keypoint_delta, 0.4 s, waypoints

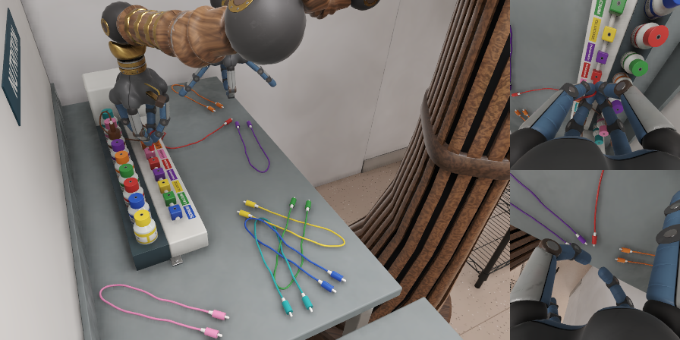R -81 592 1123, 0 100 0, -23 0 97, 26, tips 0 -23 163, 144 0 160, 0 22 163, -146 0 157. L -263 555 818, 3 100 0, -9 0 -100, 1, tips 0 13 179, 9 -2 179, -1 -8 179, -9 0 179. Base. Camera 1562, 0 63 78, 100 -1 0

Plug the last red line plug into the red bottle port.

R499563497502499499498499498t500500500i503500497m500500500r500500500 L498520500501500504501500495t500485491i479502486m501521486r523500485 B500500500
